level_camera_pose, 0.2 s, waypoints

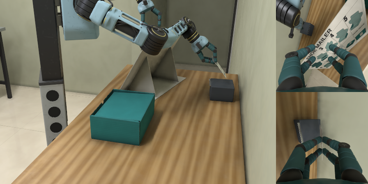R 368 442 1422, 70 71 -13, 69 -71 -14, 0, tips 19 -6 130, 19 6 130, -19 6 131, -19 -6 131. L 85 308 1556, 44 85 -30, -90 42 -12, 33, tips 19 25 131, 19 -25 131, -19 -25 131, -19 25 131. Base. Camera 636, 0 40 92, 100 -1 0
R592611605570571487569429486000t500500500i500500500m500500500r500500500 L521577639544585470410542488033t500500500i500500500m500500500r500500500 B500500500

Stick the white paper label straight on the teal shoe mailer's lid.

R592611606569571487569429486000t500506497i500491495m500486493r500514493
